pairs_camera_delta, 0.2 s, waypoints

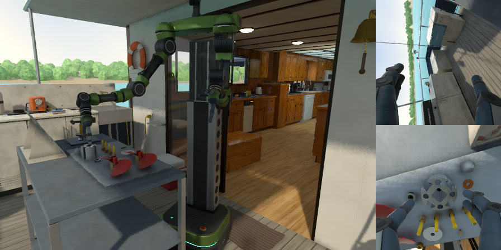R -569 89 1303, 0 98 20, -52 -17 84, 93, tips 0 -56 146, 12 55 147, -12 55 147. L 104 -88 1081, -26 53 -80, 10 84 53, 126, tips 0 75 145, 12 -74 147, -12 -74 147. Base. Camera 456, 0 -98 -20

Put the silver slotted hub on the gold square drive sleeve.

R: position x=-1 y=+21 z=+4 rotation rx=+0.2 ry=+0.6 rz=+0.2 grip=+1 thumb thumb_x=+0 thumb_y=+0 thumb_z=+0 index index_x=+0 index_y=+1 index_z=+0 middle middle_x=+0 middle_y=+0 middle_z=+0 | L: position x=+0 y=+0 z=+0 rotation rx=+0.1 ry=+0.0 rz=+0.1 index index_x=+0 index_y=+0 index_z=+0 middle middle_x=+0 middle_y=+0 middle_z=+0 | base forward=+0 left=+0 turn_left=+0.0
